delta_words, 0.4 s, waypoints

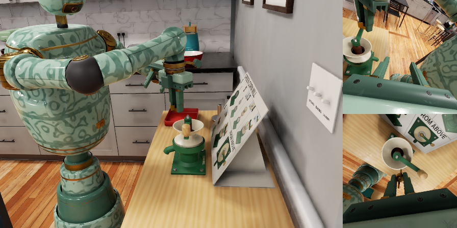R 0 334 847, 1 100 -1, 67 -1 -74, 18. L -81 310 1010, -40 51 -76, -92 -20 35, 56. Base. Camera 567, -2 39 92, 100 5 0

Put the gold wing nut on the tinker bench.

R left 49 down 36 near 60 ccw 16 tipleft 1 close 18 L right 34 down 6 near 38 tipaway 12 ccw 10 tipright 4 close 7 B500500500
